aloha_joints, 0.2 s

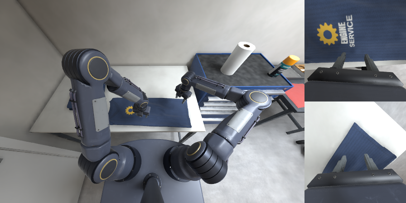R joints 43 65 67 98 -81 81 -80, 488 -219 926, 0 0 -100, -78 -62 0, 56. L joints -27 45 -5 120 -42 30 50, 364 77 899, 3 7 -100, -22 -97 -8, 59. Torso joints 588. Base. Head 0 57. Camera 43 -1 1588, 54 0 -84, 0 -100 0
[-0.476, 0.792, -0.083, 2.092, -0.736, 0.522, 0.879, 0.53, 0.759, 1.133, 1.175, 1.714, -1.407, 1.411, -1.391, 0.51, 0.588, 0.000, 0.000, 0.000, 0.000, 0.999]

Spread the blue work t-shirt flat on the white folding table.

[-0.467, 0.804, -0.014, 2.093, -0.829, 0.512, 1.090, 0.53, 0.759, 1.133, 1.175, 1.714, -1.408, 1.411, -1.391, 0.51, 0.588, 0.000, 0.000, 0.000, 0.000, 0.999]
